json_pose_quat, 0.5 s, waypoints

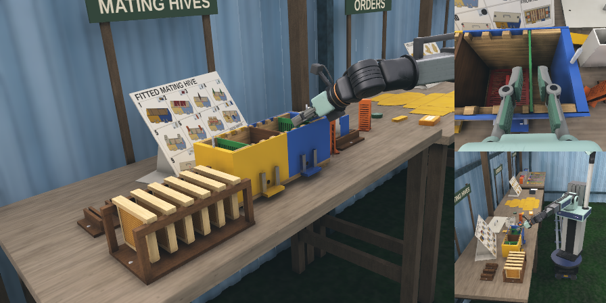R 794 -210 145, 40 -75 -52, -88 -48 0, 22. Camera 1206 748 408, -19 -93 -31, -97 23 -10
{"arm": {"position": [0.794, -0.210, 0.145], "rotation": [0.252, 0.749, -0.446, 0.420], "gripper": 0.022}}

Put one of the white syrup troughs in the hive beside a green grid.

{"arm": {"position": [0.780, -0.233, 0.202], "rotation": [0.226, 0.772, -0.460, 0.376], "gripper": 0.034}}
